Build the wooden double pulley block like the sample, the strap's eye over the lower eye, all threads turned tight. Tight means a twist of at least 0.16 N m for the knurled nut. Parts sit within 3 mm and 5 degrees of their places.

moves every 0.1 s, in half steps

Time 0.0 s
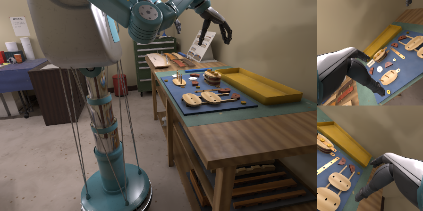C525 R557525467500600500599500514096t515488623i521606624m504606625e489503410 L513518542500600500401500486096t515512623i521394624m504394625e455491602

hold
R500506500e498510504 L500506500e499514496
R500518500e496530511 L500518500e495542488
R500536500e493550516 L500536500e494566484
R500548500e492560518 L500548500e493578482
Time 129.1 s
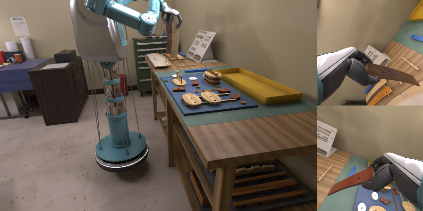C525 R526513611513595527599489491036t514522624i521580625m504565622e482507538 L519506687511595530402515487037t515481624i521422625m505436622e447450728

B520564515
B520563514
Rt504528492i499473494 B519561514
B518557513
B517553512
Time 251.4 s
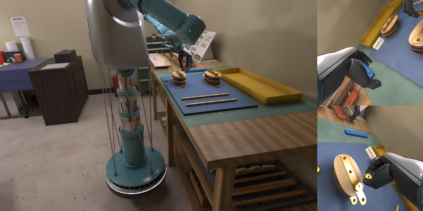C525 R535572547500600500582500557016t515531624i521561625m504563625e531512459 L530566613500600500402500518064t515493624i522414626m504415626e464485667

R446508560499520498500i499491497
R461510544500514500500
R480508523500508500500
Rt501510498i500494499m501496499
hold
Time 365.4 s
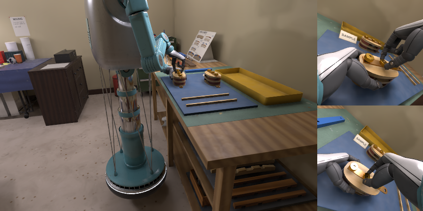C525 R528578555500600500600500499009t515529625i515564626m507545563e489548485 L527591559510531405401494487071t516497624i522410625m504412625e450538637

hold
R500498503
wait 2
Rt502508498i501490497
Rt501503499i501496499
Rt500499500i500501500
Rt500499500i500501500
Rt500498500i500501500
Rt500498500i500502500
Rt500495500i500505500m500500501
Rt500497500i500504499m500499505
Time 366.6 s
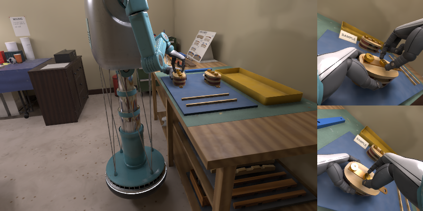C525 R528578555500600501600500499017t515525625i515569626m507545563e490548485 L527591559510531405401494487071t516497624i522410625m504412625e450537637

Rm500499506
Ri500500499m500500506
R500500500498498501500m500500506
R499500498500476500500i500499500m500500502
R499498498500450500500m500500502
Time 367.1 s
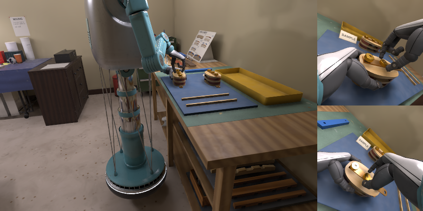C525 R528578555500600500600500506017t515524625i515570625m507544571e490548483 L527591559510531405401494487071t516497624i522410625m504412625e450537637

R499494498500420500500m500500502e553472420
R499490498500396500500
R500492497500384500500m500500502
R500496497501382502500
R503498497501382502500
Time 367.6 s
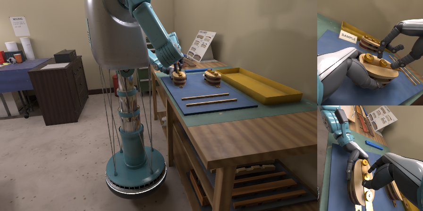C525 R527577554501600499546500589017t515524625i515569625m507543574e509535462 L527591559510531405401494487071t516497624i522410625m504412625e450537637

R503500497501384502500
R504500499501388502500
R506498500501390502500
R507498502500392503500
R505498503500390503500
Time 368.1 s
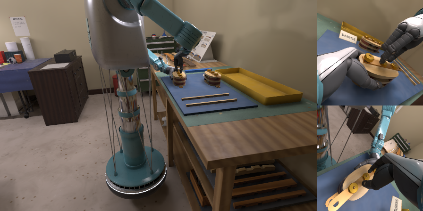C525 R528577554501600499449501586017t515524625i515569625m507543574e529518464 L527591559510531405401494487071t516497624i522410625m504412625e450537637

R504498505501386502500
R503500503501384502500
R501500504500382500500
R501500504500382500500e524474614
R500502503499382498500
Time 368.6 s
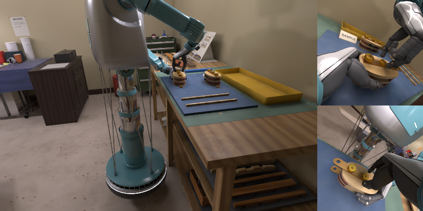C525 R528577555500600501400500507017t515524625i515569625m507543574e537514490 L527591559510531405401494487071t516497624i522410625m504412625e450537637

R498508501499382498500e503474605
R497512500499394498500e495482586
R497512500499416498500e492488562
R499508498499448498500
R500504500499478498500
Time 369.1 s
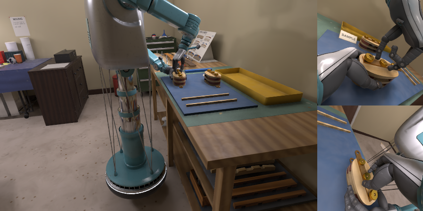C525 R528579555500600500428500431017t515524625i515569625m507543574e537510509 L527591559510531405401494487071t516497624i522410625m504412625e450537637

hold
R500500500500500500500
R500500500t501502500
Rt501506500i500496500
hold
Rt500505500i500496500
Rt500500499i500496500
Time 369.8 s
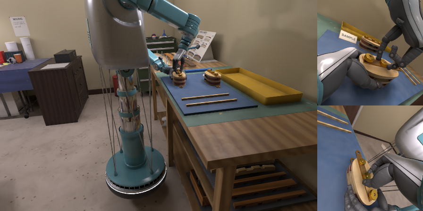C525 R528579555500600500429500429012t515527625i515566626m507543574e537510510 L527591559510531405401494487071t516497624i522410625m504412625e450537637

Rt500502499i500499500
Rt501518495i502485496m500500499
Rt503531489i505473489m500500497
Rt502529489
R500500500500508500500t502531487i503472487m500500497
R502502499500520500500t501534484i499468484m500500497 Lt501485500i500512500
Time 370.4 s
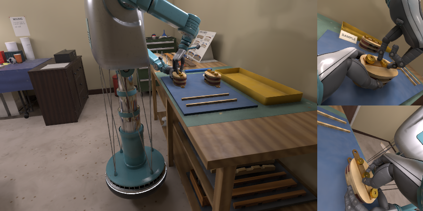C525 R528579555500600500426500433007t517531624i519564625m507543570e537510509 L528591559511531406401494487071t518497624i521410625m504412625e450537636

R502502499500528500500t502537482i500465482m500500497
R498500501501532502500i504465482m500500497
R498500501501532502500m500500497 Lt500486500i500511500
R498500501500532500500m500500497
R498500501500534500500
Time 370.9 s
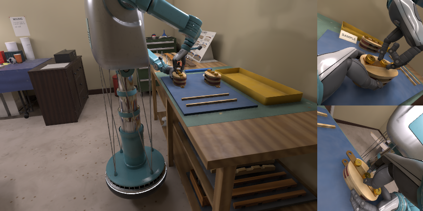C525 R528579554500600500410500457007t514531624i517563625m507544565e537511504 L528591559511531405401494487071t517497624i522410625m504412625e450537637

R497500503500534500500m500501498
R496500501501532502500
R496500501501532502500 Lt500486500
R497500503500534500500m500501499 Lm499501500
R497500503500534500500 Lt499487500i500510500
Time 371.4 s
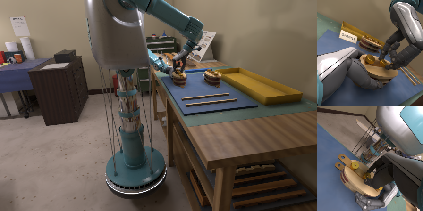C525 R528579554500600499401500486008t513531624i517563625m507545563e537513497 L528591559511531405401493487071t517497624i522410625m504412625e450537637

R497500503501534502500e502502472
R497500503501532502500
R497500503500532500500
R497500503500534500500
R497500503501534502500
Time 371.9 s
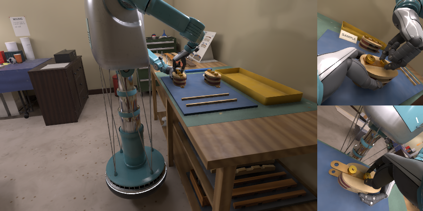C525 R528579554500600499401500516007t511531624i518562625m507545563e537514489 L528591559511531405401493487071t517497624i522410625m505412625e450537637

R495500504503534500500
R495500504502532499500t511537482i504467483
R498500504500532500500
R498500504501534502500
R498500504501534502500
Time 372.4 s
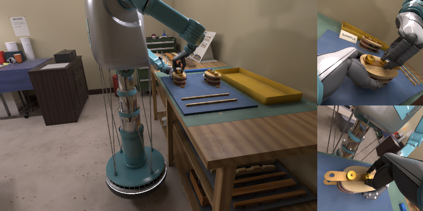C525 R528579554500600500409500542007t510531624i518562625m507545563e536516481 L527591559510531405401493487071t517497624i522410625m505412625e450537637

R498500504500534500500
R498500504502534499500
R498500504503534500500t515537482i504468483e495498470
R498500504501534502500
R500498506500526500500
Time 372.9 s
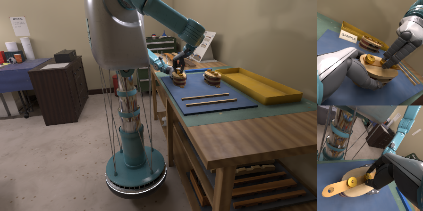C525 R528579554500600500426500567007t507531623i518561624m507545563e534516473 L527591559510531405401493487071t516497624i522410625m505412625e450537637

Lt499488500
Rt518538482i504470484
hold
Rt518537483i503470485
Rt509519495i501485495
Rt500500499i501500500
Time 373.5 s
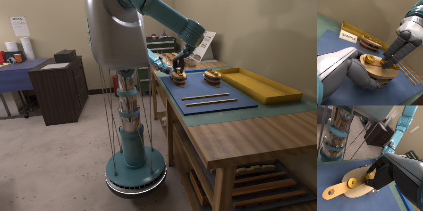C525 R527579554500600499429500570007t506531623i518561624m507545563e534516472 L527591559510531405401493487071t516497624i522410625m505412625e451537637

Rt500499500i500501500
Rt500499500i500501500
Rt501499500i500502500
Rt501498500i500503500
Rt505494500i499507500m500499504
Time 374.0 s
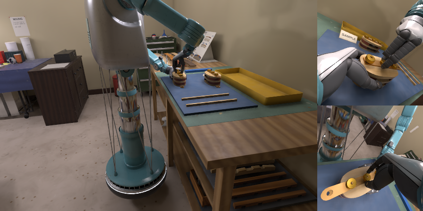C525 R527579555500600500429500571012t506527623i518564625m507545563e534516472 L527591559510531405401493487071t516497624i522410625m505412625e451537637

Rt507495501i498506501m500498507
Rt507498501i498503501m500498508
Ri498500500m499500506 Lt499489500i500509500
R502500499500486500500m499500504
R506500498500464500500t501501500
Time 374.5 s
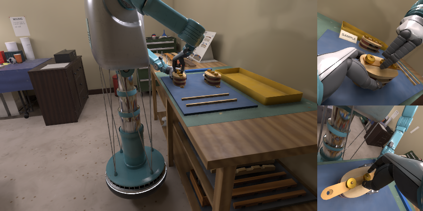C525 R528579554500600500427500568018t514523624i516569625m506543572e534516473 L527591559510531405401493487071t516497624i522410625m505412625e451537637

R506498498500436500500t501501500m500500502
R504498499500414500500 Lm498500500
R501496502500402500500
R501498502500398500500 Lt499490500i500508500
R501500502499398498500e507480594 Li500508501
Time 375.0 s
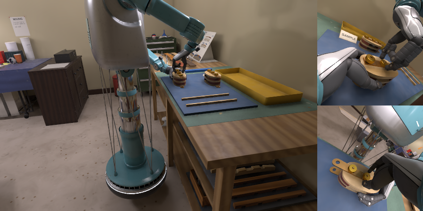C525 R528578554500600501400500508017t515524624i515569625m506543574e537514492 L527591559510531405401493487072t516497624i522410625m504412625e451537637

R498502501499398498500
R498504501499410498500
R497504500500428500500 Lt499488500i500509500
R499502498500454500500 Lt499486500i500510500m499502500
Li500511500
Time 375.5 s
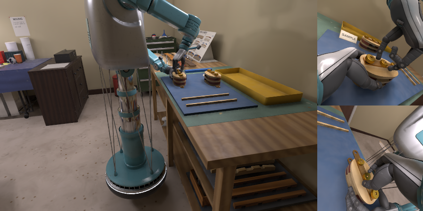C525 R528579554500600500426500432017t515524624i515569625m506543574e537510508 L527591559510531405401493487071t516497624i522410625m504412625e450537637

Li500510500
R500502500500500500500 Lt499487500i500509500
hold
Rt501501500i500501500 Lt499489500i500508500m498501500
Rt501505500i500496500 Lm498500500
Lt499490501
Rt500505500 Li500507501
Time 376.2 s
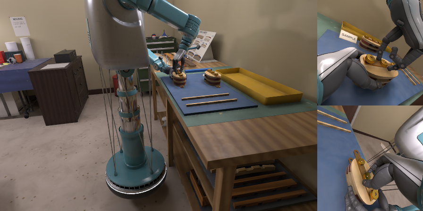C525 R528579554500600500428500431013t515527625i515567625m506543574e537511508 L527591559510531405401493487072t516497624i522410625m504412625e450537637

Rt500505500i500496500 Lt499491501
R502500499t499500500i500496500 Lt499487500i500510500m499501500
Rt500501499i499500500 Lt500481499i500514500m499504500
Rt501517495i502486495m500500498 Lt500474499i500518500m499506500
Rt504531488i505473488m500500497 Lt500476499
Rt505539482i507465482m500500497 Lt500479499i499515500m499504500
Rm500500497 Lt500480499
R500500500500506500500m500500497
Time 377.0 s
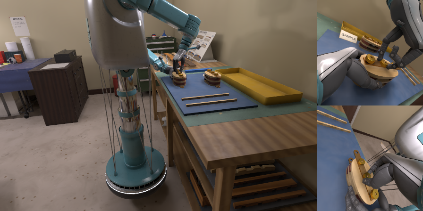C525 R528579554500600500427500432008t516530624i515563625m506544570e537511508 L527591559510531405401493487070t516497624i522410626m505413625e450537637

R500500500500516500500m500500497 Lt500481500i500514500m498503500
R502500499498522501500t503538482m500500497
R502500499498524501500 Lt500482500
R500500500500526500500m500500497 Lt500480499
R500500500500526500500e504498483 Lt500478499i499515500m499504500
